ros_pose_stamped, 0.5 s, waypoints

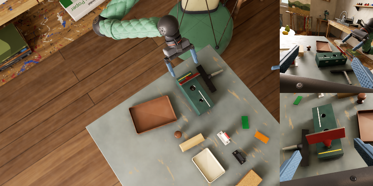R 690 -233 958, 60 34 -73, 50 -87 0, 110. L 807 127 1054, 14 -99 -7, -99 -14 -4, 110. Camera 1182 -368 2133, -31 -5 -95, 2 100 -6
right_pose: {position: {x: 0.6898, y: -0.2327, z: 0.9580}, orientation: {x: -0.897, y: -0.242, z: -0.357, w: 0.095}}
right_gripper: {position: 0.1100}
left_pose: {position: {x: 0.8066, y: 0.1266, z: 1.0541}, orientation: {x: 0.543, y: -0.491, z: 0.523, w: 0.437}}
left_gripper: {position: 0.1100}

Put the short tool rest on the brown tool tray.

right_pose: {position: {x: 0.7223, y: -0.2128, z: 0.9192}, orientation: {x: -0.896, y: -0.241, z: -0.360, w: 0.098}}
left_pose: {position: {x: 0.8065, y: 0.1265, z: 1.0541}, orientation: {x: 0.542, y: -0.491, z: 0.524, w: 0.436}}
